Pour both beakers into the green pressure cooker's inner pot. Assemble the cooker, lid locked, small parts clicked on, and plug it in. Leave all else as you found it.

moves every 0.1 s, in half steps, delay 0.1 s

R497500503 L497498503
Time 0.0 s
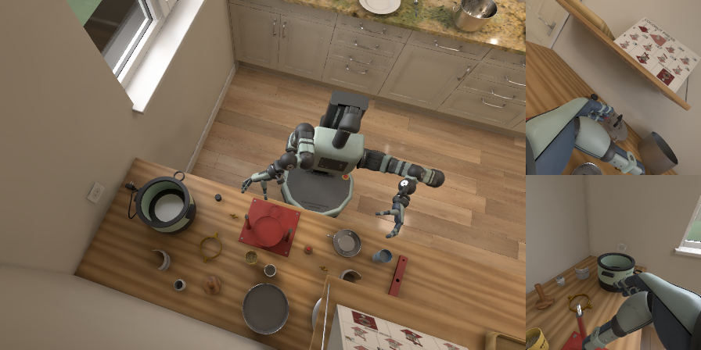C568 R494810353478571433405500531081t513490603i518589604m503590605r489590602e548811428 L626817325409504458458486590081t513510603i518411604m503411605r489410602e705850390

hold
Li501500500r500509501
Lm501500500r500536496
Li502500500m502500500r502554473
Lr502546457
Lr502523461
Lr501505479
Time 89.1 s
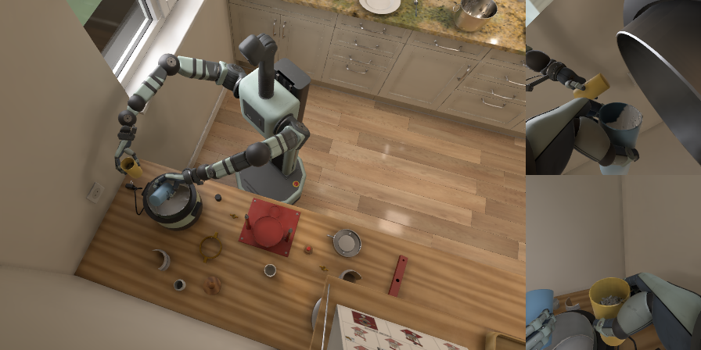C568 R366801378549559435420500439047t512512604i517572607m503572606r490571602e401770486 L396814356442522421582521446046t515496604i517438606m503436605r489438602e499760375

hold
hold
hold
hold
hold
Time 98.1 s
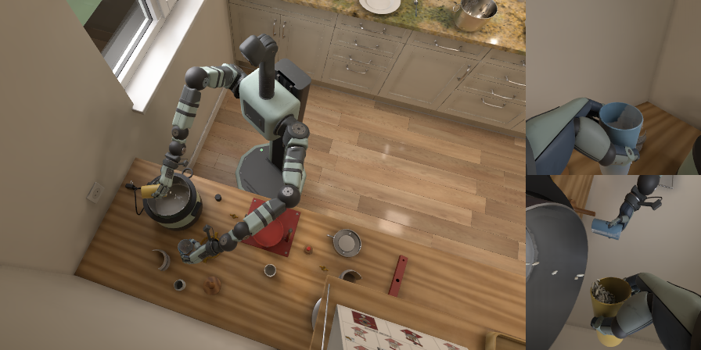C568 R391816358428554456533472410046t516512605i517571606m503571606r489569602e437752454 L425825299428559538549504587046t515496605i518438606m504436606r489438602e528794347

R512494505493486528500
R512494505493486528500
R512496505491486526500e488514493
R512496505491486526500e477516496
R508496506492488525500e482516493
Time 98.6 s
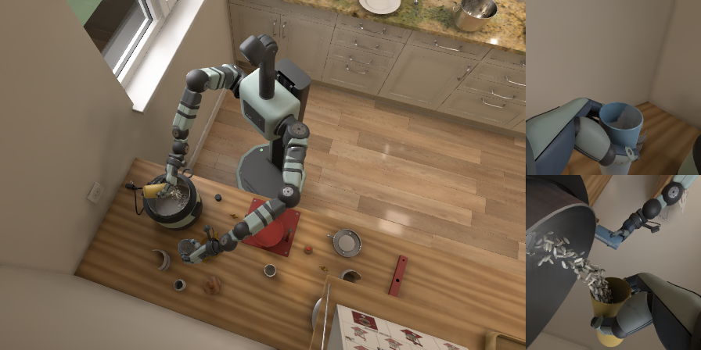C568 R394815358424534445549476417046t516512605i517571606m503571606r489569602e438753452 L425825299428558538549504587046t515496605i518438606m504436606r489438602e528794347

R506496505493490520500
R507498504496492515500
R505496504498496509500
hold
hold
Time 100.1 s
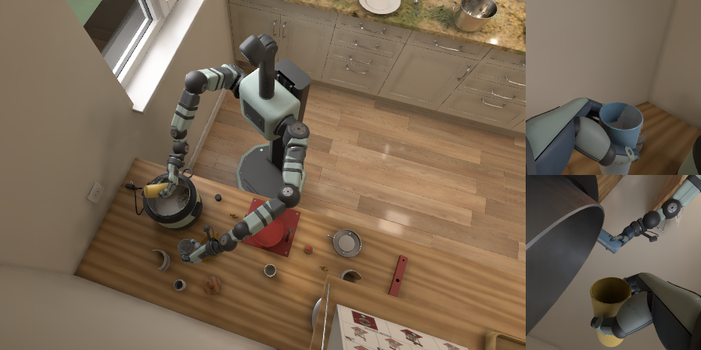C568 R395814357424525440556479420046t516512605i517571606m503571606r489569602e436754451 L425825299428559538549504587046t515496605i518438606m504436606r489438602e528794347

R483504502512522458500
R482504500512526451500
R479504501515528447500
R479504501515528447500
R477500502512526448500
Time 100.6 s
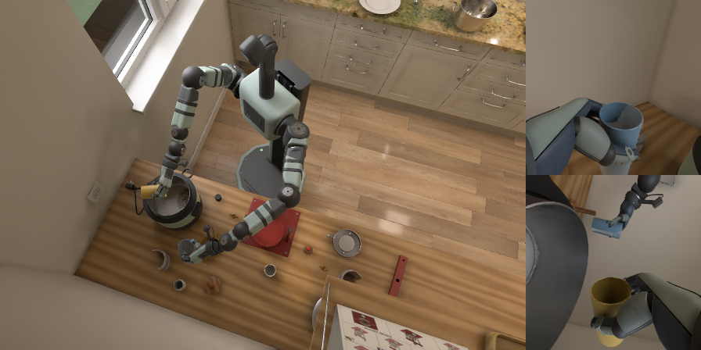C568 R390817358431561462526472408046t516512605i517571606m503571606r489569602e434752455 L425825299428559538549504587046t515496605i518438606m504436606r489438602e528794347

R478496505508526447500
R478488511503528446500
R479482513499528445500
R480478515496526445500 Li498526491r501504500
R480478517495526446500
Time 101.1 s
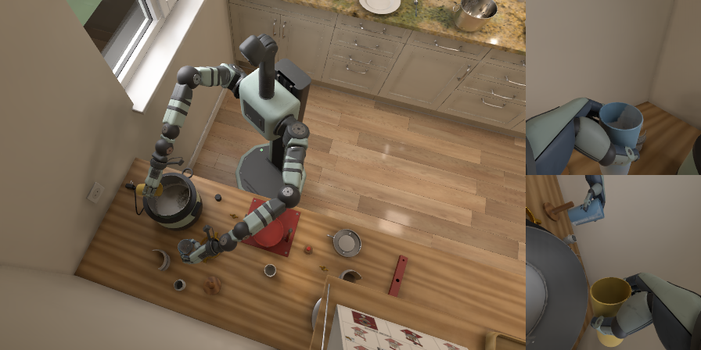C568 R385816359461590478489472405046t516512605i517571606m503571606r489569602e428754458 L425825299428559538549504587046t515496605i518438606m504436606r489438602e528794347

R479478519494526448500
R481482520492528447500 Li501525492r501505499
R482486524487528447500
R484490528482526449500
R484494531480526449500
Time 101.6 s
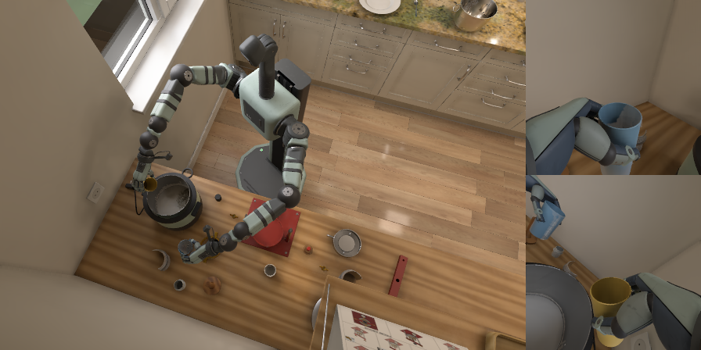C568 R382812363497597477457478412046t516512605i517571606m503571606r489569602e420758463 L425825299428558538549504587046t516496605i516438606m503437606r490439602e528794347

R484494531478526451500
R486494530477526450500
R488496527477522450500
R491492521471514450500
R492488516470508454500 Lt499461492
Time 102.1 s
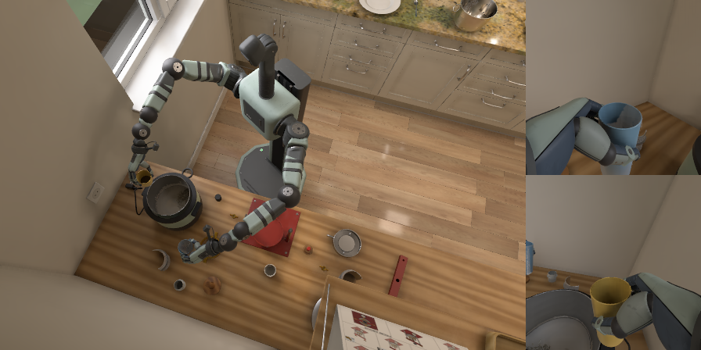C568 R379810369535581453430490430046t516512605i517571606m503571606r489569602e409763475 L425825299428559538549504587046t516496605i516438606m504437606r490439602e528794347

R482472522476504467500
R473460530486500483500
R468466533
R469484531498498499500
R482498519
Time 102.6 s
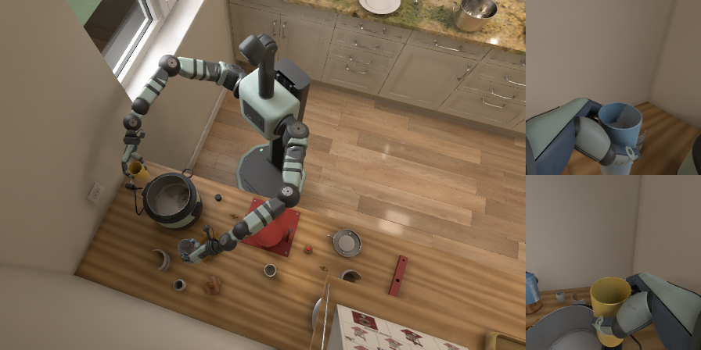C568 R373803375549565441426495433046t516512605i517571606m503571606r489569602e402769484 L425825299428559538549504587046t516496605i516438606m504437606r490439602e528794347

R491500508
hold
R503498503
Lt498461492r500504499
B500500505
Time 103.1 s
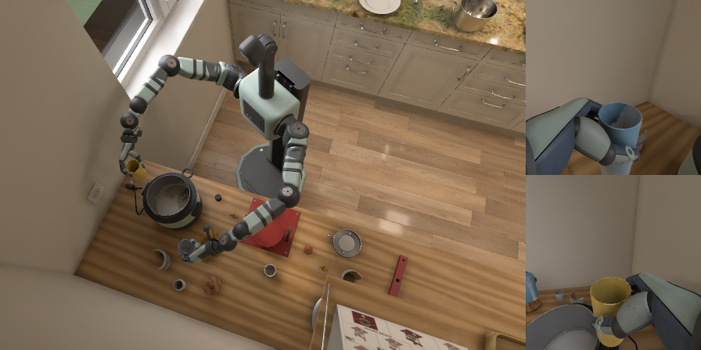C568 R371803376550565442427495432046t516512605i517571606m503571606r489569602e401770485 L424825299428559538549504587046t516496605i516438606m504437606r490439602e528794347

B500500513
B500500524
B500500533
B500500542
B500500550
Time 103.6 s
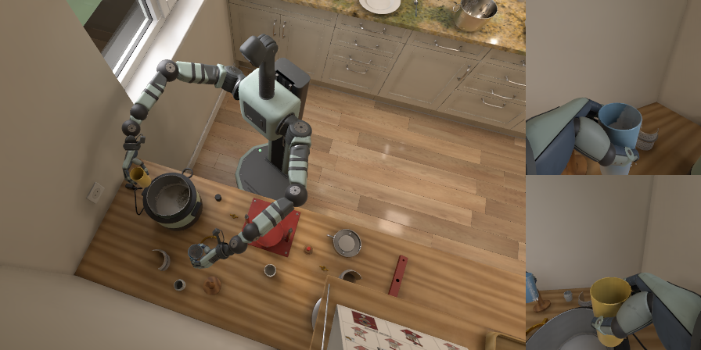C568 R378803366554565446432495427046t516512605i517571606m503571606r489569602e401769478 L437825293426559532543504590046t514496605i516438606m504437606r490439602e536794348

B500500559
B500500566
B500500571
B500500576
B500500580
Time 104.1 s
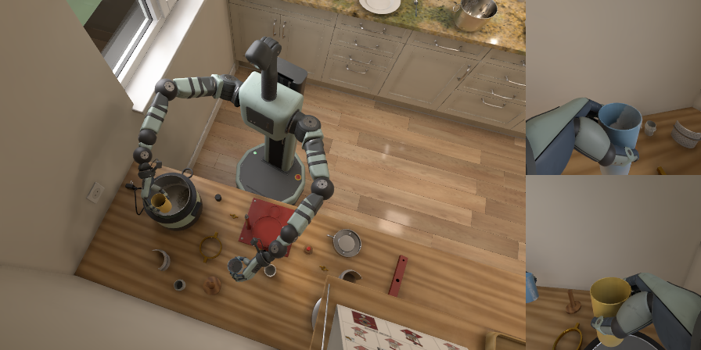C568 R402803341564565458448495415046t516512605i517571606m503571606r489569602e402769454 L475825281421559517524504597046t514496605i516438606m504437606r490439602e562794355

B499499584
B499499585
B500500586
B500500584
B500500583
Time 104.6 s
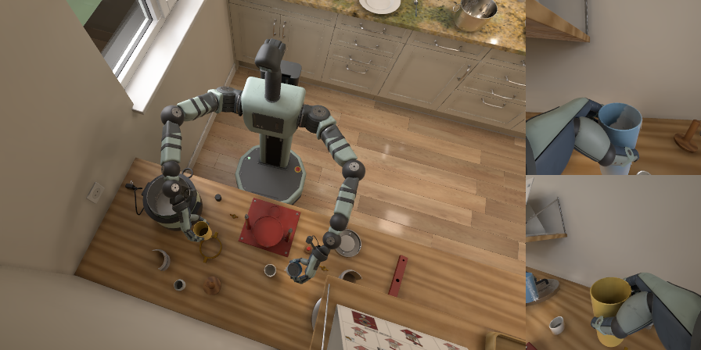C568 R451803311574565481479495402046t516512605i517571606m503571606r489569602e412769421 L539825279420559490491504599046t514496605i516438606m504437606r490439602e594794375

B500500580
B500500576
B500500570
B500500564
B500500557
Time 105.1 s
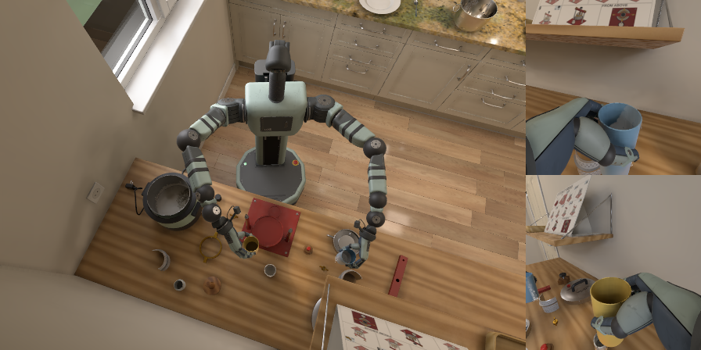C568 R493803300576565500504495400046t516512605i517571606m503571606r489569602e430769395 L586825291425558470466504594046t514496605i516438606m504437606r490439602e617794401

B500500549
B500499540
B500499531
B500500522
B500501512
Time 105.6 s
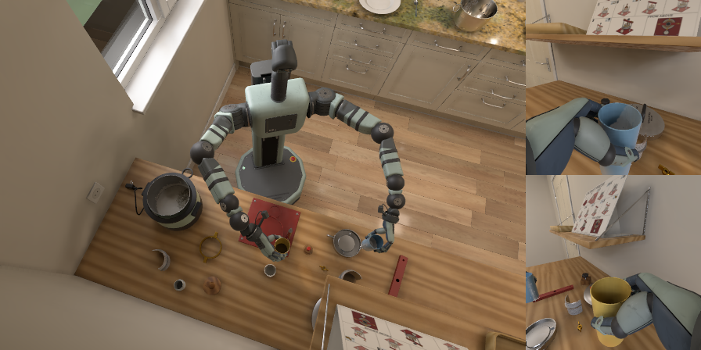C568 R522803299575565512521495402046t516512605i517571606m503571606r489569602e444769381 L615825305431558458451504587046t514496605i516438606m504437606r490439602e628794419

hold
hold
hold
hold
hold
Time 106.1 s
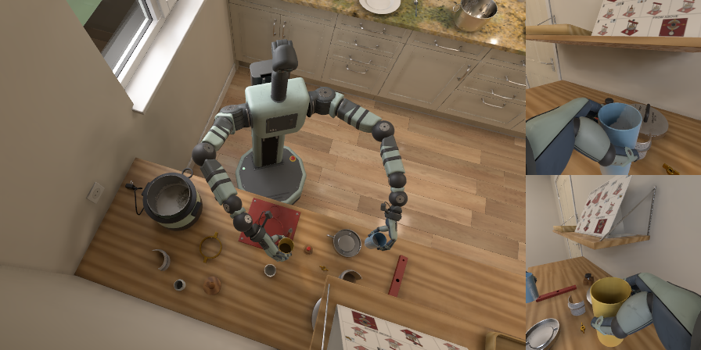C568 R525803299575565514523495403046t516512605i517571606m503571606r489569602e446769380 L619825307432559457449504586046t514496605i516438606m504437606r490439602e629794421

hold
R489516504500502500500
R477536502500504500500
R460566501500504500500
R449586499500504500500
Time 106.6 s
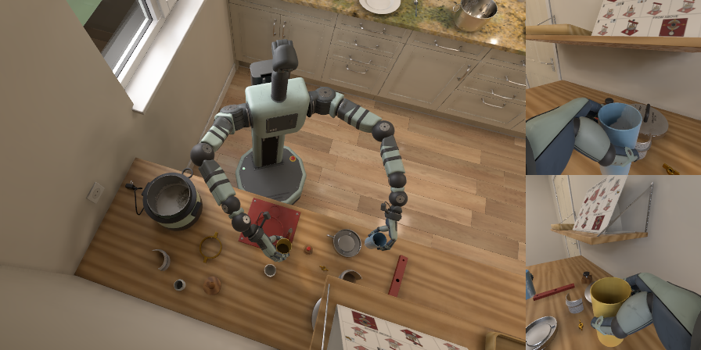C568 R523808299575565513521495402046t516512605i517571606m503571606r489569602e444771380 L619825308432559457449504586046t514496605i516438606m504437606r490439602e629794421

R437602494
R431608489498502499500
R426612488500504500500
R425610490500508500500
R425608493500514500500
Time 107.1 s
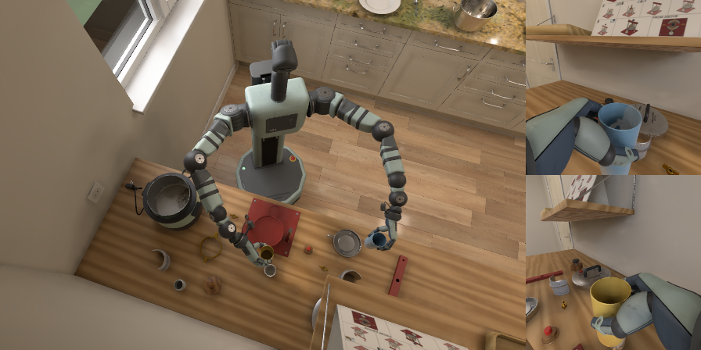C568 R506835297576565510518495402046t516512605i517571606m503571606r489569602e435783379 L618825307432559457449504586046t514496605i516438606m504437606r490439602e629794421

R429608498500520500500
R442598507500528500500
R457584514498532499500
R477564515498526499500
R491546511500516500500
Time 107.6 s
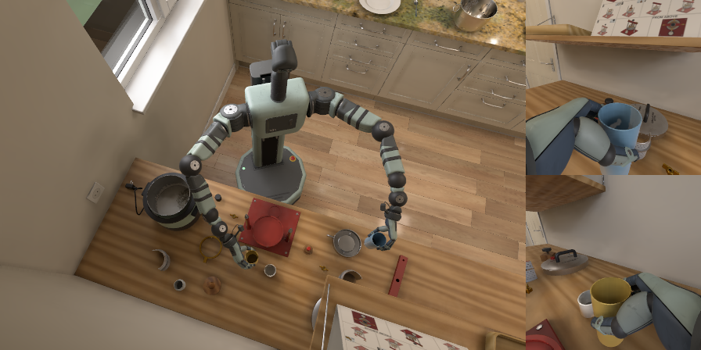C568 R491860296576564494496495400046t516512605i517571606m503571606r489569602e428795380 L618825307432559457449504586046t514496605i516438606m504437606r490439602e629794421

R501522506
R500508503
hold
hold
hold
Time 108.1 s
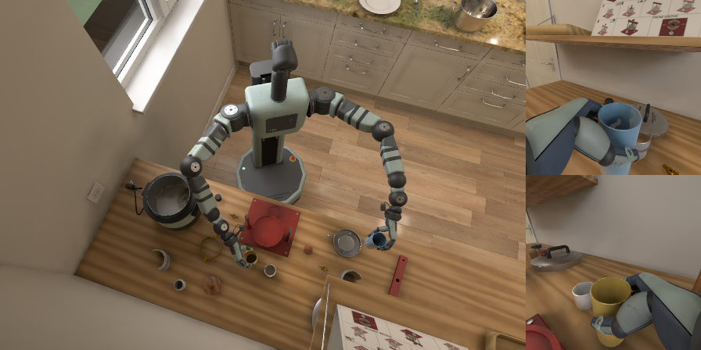C568 R491865297576564490492495400046t516512605i517571606m503571606r489569602e427798380 L618825307432559457449504586046t514496605i516438606m504437606r490439602e629794421

R502500501
R502504501
R502508501
R500510503
R500510503 Lt501461492m500514495r499504499
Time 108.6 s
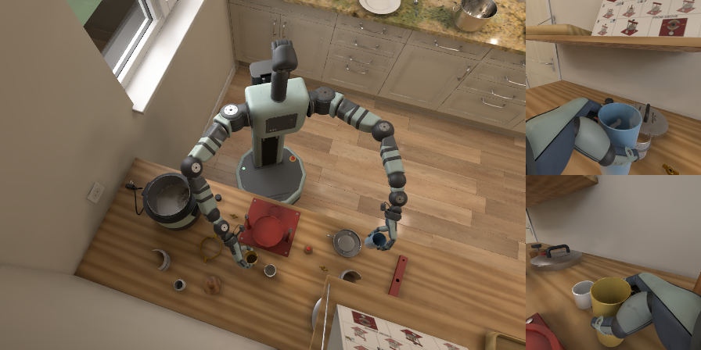C568 R491867297576564490492495400046t516512605i517571606m503571606r489569602e428799379 L618825307432559457449504586046t514496605i516438606m504437606r490439602e629794421

R497508503
R499508502
R499510502
R500498503
hold
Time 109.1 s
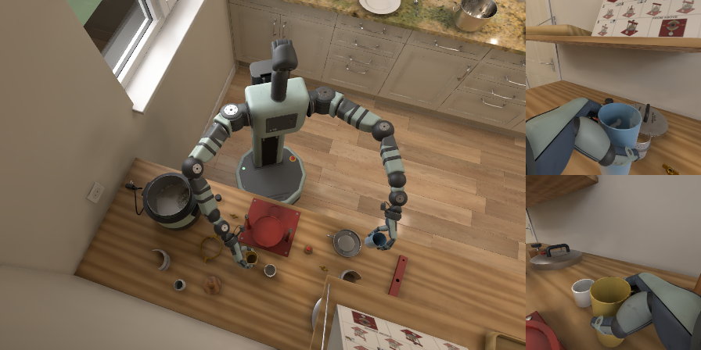C568 R491868297576564490492494401046t517512605i517571606m503571606r489569602e429801379 L618825308432559456449504586046t515496605i516438606m503437606r488439602e629794421

R499498502
hold
hold
hold
Rt499529492i500489499m501484497 Lt499461492i501525491
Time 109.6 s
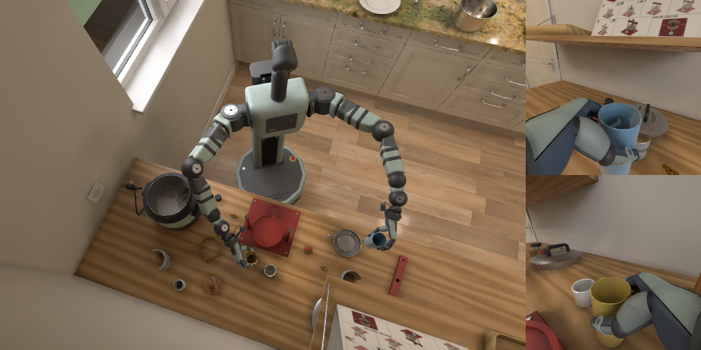C568 R491868297576564490492495400046t516512605i517571606m503571606r489569602e429800379 L618825307432559457449504586046t515496605i516438606m503437606r488439602e629794421

Rt499510499i500496500m500495500r500499500
Rt500499500i500501500m500500501r500501500
Rm500501500
Ri500501500r500501500
Rt500501500i500501500m500501499r500502500
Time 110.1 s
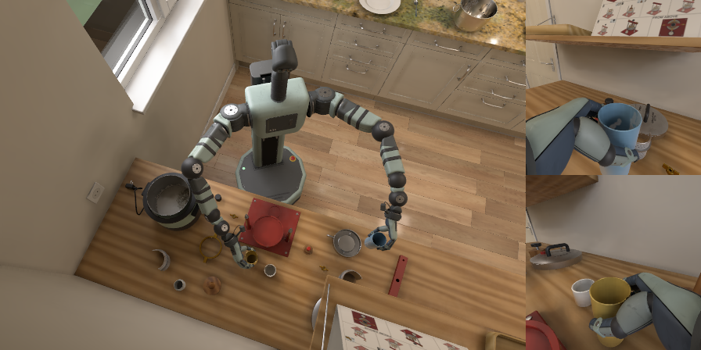C568 R491868297576564490492495400050t517509605i517572606m503572607r489570602e429800379 L618825307432559457449504586046t514497604i517439606m503437606r488439602e629794421

Rt500498500i500503501m500503500r500503500
Rt499493500i500509500m500507500r500506500
Rt497487499i500512499m500509499r500509500
Rt497487500i501512498m500509499r501511500
Rm500507499r501509500
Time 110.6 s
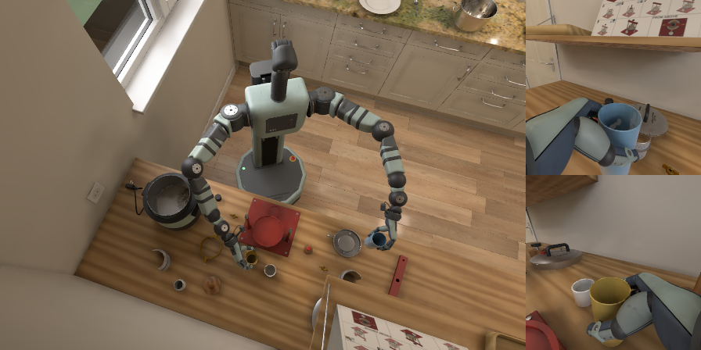C568 R491868297576564490492495400064t516504605i517581606m503578606r489576602e429800379 L618825307432559457449504586046t514497604i517439606m503437606r488439602e629794421

Rt498496500m500503500r500505500
hold
hold
Ri500499500 L508512499500492500500
Ri500498501 L518532494500484500500
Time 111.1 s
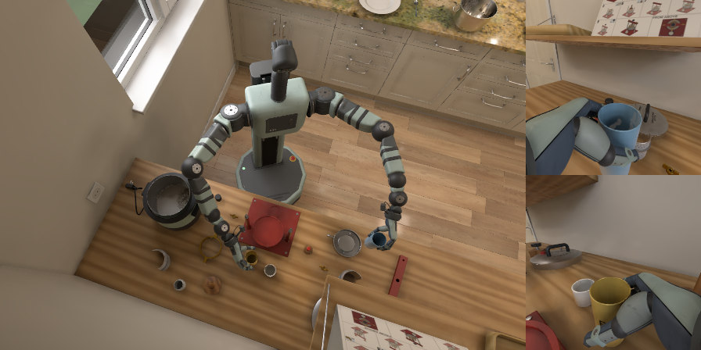C568 R491868297576564490492495400079t513495604i518588605m503584605r489584602e429800379 L619825307432559456449504586046t514497604i517439606m503437606r488439602e629794421

L530554489500472500500
R497496503 L541572482500462500500
R486484504i500499500 L553588477498456499500
R471468507i500498500 L560600475498454499500
R454450509 L556598476500462500500
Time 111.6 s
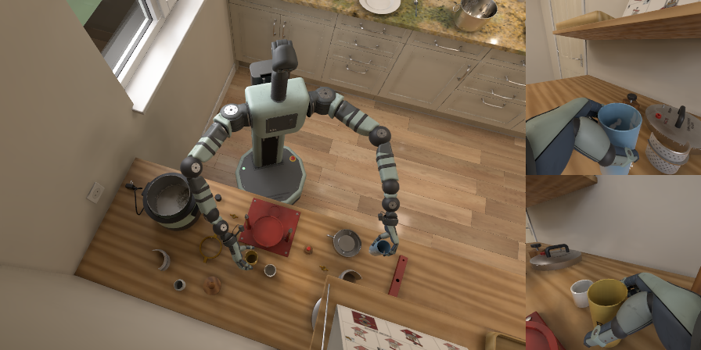C568 R489866297576564490491495401077t513495604i518585606m503584605r489584602e428799379 L630843302448558438426505567046t514497604i517439606m503437606r488439602e628801419

R444440511 L549590481500472500500
R450444510 L533570488498482499500
R464458509 L517550496498490499500
R482478506 L506524499
hold
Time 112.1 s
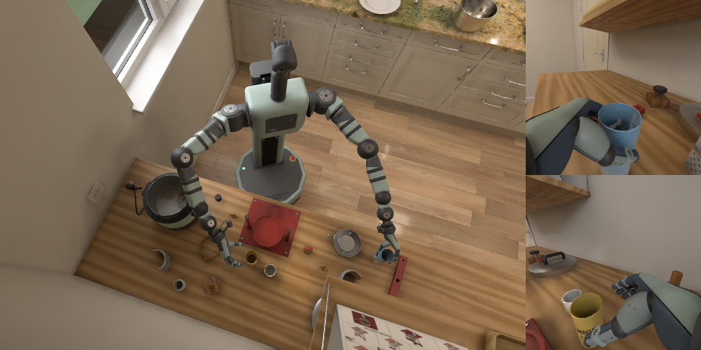C568 R478854299576564490492495401077t513495604i518584605m503584605r489584602e419793387 L640862297460558429415505552046t514497604i517439606m503437606r488439602e618815410

hold
hold
hold
hold
L501496506
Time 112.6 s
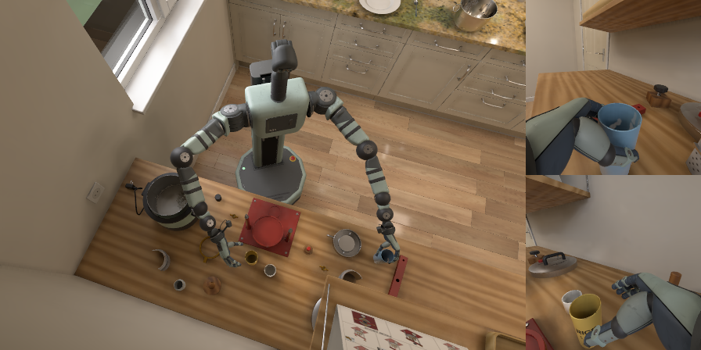C568 R478854299576564490492495400077t513495604i518584605m503584605r489584602e419792387 L640862297460558429415505552046t514497604i517439606m503437606r488439602e617816410

L502496507
hold
hold
hold
R499498502
